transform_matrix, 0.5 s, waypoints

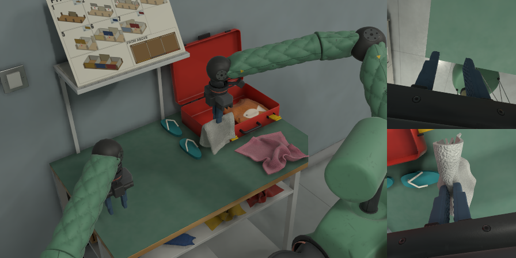R 747 -43 1006, 5 0 -100, -100 -1 -5, 8. L 616 434 941, -1 0 -100, 1 -100 0, 36. Camera -408 791 1978, 69 -43 -58, -55 -83 -3
right matrix: 0.009 -0.998 0.054 0.747 -1.000 -0.009 0.002 -0.043 -0.002 -0.054 -0.999 1.006; gripper: 0.008
left matrix: 1.000 0.006 -0.006 0.616 0.006 -1.000 -0.004 0.434 -0.006 0.004 -1.000 0.941; gripper: 0.036

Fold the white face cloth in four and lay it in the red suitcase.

right matrix: 0.009 -0.989 0.147 0.809 -1.000 -0.008 0.004 -0.131 -0.003 -0.147 -0.989 1.022; gripper: 0.004
left matrix: 1.000 0.006 -0.005 0.616 0.006 -1.000 -0.004 0.434 -0.005 0.004 -1.000 0.941
